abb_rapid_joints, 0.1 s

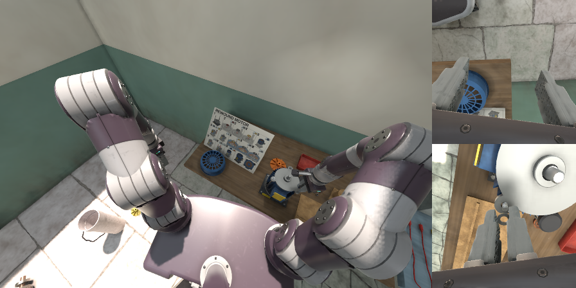R joints 24 12 39 110 0 19 52, 335 -314 232, 0 0 -100, 97 24 0, 14. L joints 42 6 25 122 0 26 -71, 269 378 297, 0 0 -100, 47 88 0, 80. Torso joints 849. Base. Camera 11 20 914, 55 16 -82, 27 -96 0
T_ROB_R: MoveAbsJ [24.5,12.2,38.9,109.8,-0.3,18.8,51.9], vmax, fine, tool0;
T_ROB_R: g_MoveTo 13.7;
T_ROB_L: MoveAbsJ [42.4,5.9,25.3,122.3,0.5,26.2,-70.9], vmax, fine, tool0;
T_ROB_L: g_MoveTo 80.0;
Set_torso [849.0];
Set_base [0.0,0.0,0.0];

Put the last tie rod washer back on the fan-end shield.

T_ROB_R: MoveAbsJ [24.5,12.8,39.4,109.5,-0.4,17.9,51.9], vmax, fine, tool0;
T_ROB_R: g_MoveTo 7.8;
